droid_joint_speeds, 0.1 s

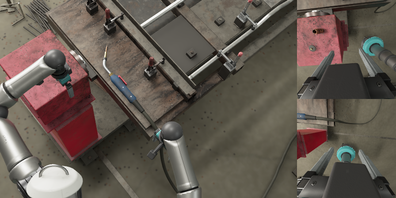R joints 98 10 -87 76 96 -96 66, 441 33 1079, 0 0 -100, 0 -100 0, 80. L joints -8 86 26 99 89 -108 8, 301 465 1080, 0 0 -100, 0 -100 0, 80. Torso joints 292. Camera 122 -89 2372, 29 22 -93, 76 -64 9

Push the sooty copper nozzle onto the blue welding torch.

[0.00, 0.00, 0.00, 0.00, 0.00, 0.00, 0.00, 0.00, -0.01, 0.02, -0.04, -0.08, -0.03, 0.08, 0.15, 0.00, 0.000]
